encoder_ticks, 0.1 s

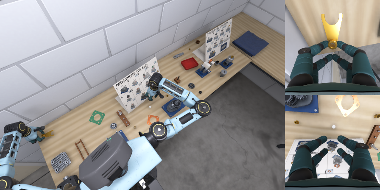R joints 86 105 -80 128 -85 95 108, 319 -418 182, 0 0 -100, -8 100 0, 23, tips 19 -20 131, 19 19 131, -19 20 131, -19 -20 131. L joints 96 50 -111 70 98 -75 4, 560 370 86, 1 2 -100, -97 24 -1, 15, tips 18 16 130, 19 -15 130, -19 -5 127, -19 6 127. Torso joints 659. Base. Camera 19 -59 1068, 35 -31 -88, -60 -80 4
3032,3244,1139,3499,1076,3126,3277,23,19,-20,131,19,19,131,-19,20,131,-19,-20,131,3139,2621,783,2844,3167,1191,2096,15,18,16,130,19,-15,130,-19,-5,127,-19,6,127,659,0,0,2048

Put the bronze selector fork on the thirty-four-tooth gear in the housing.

3032,3245,1139,3499,1076,3126,3276,23,19,-20,131,19,20,131,-19,20,131,-19,-20,131,3178,2638,804,2913,3153,1138,1885,1,18,3,125,19,6,120,-19,6,121,-19,-5,121,659,0,0,2048
